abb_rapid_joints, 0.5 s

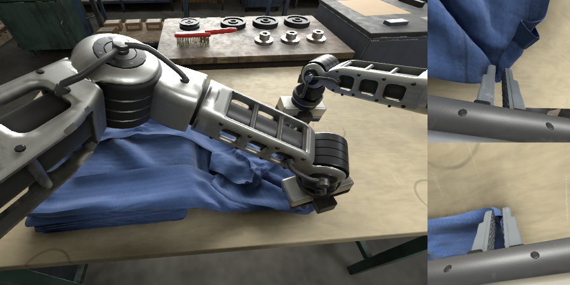R joints 81 38 -97 74 -94 70 35, 545 -221 818, 9 6 -99, 4 -100 -6, 13. L joints 89 -19 -112 82 -101 54 118, 320 -218 822, 12 -29 -95, 18 -93 31, 12. Torso joints 385. Base. Head 0 49. Camera 118 0 1256, 66 0 -75, 0 -100 0
T_ROB_R: MoveAbsJ [80.9,37.6,-97.2,74.4,-94.0,69.7,35.5], vmax, fine, tool0;
T_ROB_R: g_MoveTo 13.4;
T_ROB_L: MoveAbsJ [88.6,-18.8,-111.9,82.0,-100.7,54.0,118.4], vmax, fine, tool0;
T_ROB_L: g_MoveTo 11.6;
Set_torso [385.1];
Set_base [0.0,0.0,0.0];
Set_head [0.0,48.7];

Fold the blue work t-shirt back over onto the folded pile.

T_ROB_R: MoveAbsJ [80.8,36.7,-97.2,74.4,-94.2,69.7,36.4], vmax, fine, tool0;
T_ROB_R: g_MoveTo 8.4;
T_ROB_L: MoveAbsJ [88.6,-17.7,-112.3,83.7,-101.3,53.5,119.1], vmax, fine, tool0;
T_ROB_L: g_MoveTo 1.0;
